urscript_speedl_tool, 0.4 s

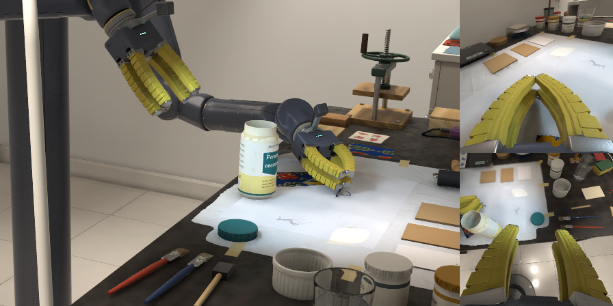R -80 291 1281, 62 72 -30, -52 10 -85, 66. L 261 479 1444, 39 29 -87, -91 0 -41, 0. Camera 515, 1 29 96, 100 -5 0

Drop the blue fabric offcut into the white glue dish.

speedl(in_tool([0.000, 0.000, 0.000, 0.00, 0.00, 0.00]), a=5) # right
rq_move(103) # right
speedl(in_tool([0.008, 0.000, -0.002, 0.00, 0.00, 0.00]), a=5) # left
rq_move(255) # left
